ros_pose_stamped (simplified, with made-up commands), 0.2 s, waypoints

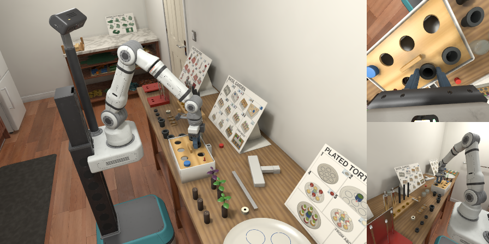R 425 -300 99, 0 0 -100, 55 83 0, 42. Base. Camera 87 -1404 920, 21 83 -51, 95 -30 -10
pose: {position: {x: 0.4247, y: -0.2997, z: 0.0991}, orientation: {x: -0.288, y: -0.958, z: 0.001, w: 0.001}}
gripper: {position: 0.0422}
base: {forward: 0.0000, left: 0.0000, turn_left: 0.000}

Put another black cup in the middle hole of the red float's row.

pose: {position: {x: 0.4244, y: -0.3002, z: 0.0954}, orientation: {x: -0.287, y: -0.958, z: 0.001, w: 0.001}}
gripper: {position: 0.0572}
